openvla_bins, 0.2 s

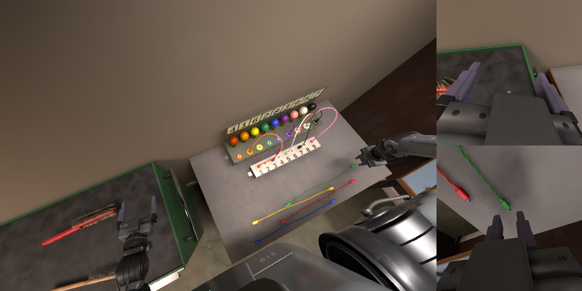R 757 82 823, 25 32 92, -15 -92 36, 26. L -304 222 598, -27 -66 70, 96 -14 25, 94. Base. Head -25 68. Camera 888, 0 -37 -93

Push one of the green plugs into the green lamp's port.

135 134 135 133 141 102 70 128 128 128 128 128 128 255 128 128 128 128 128
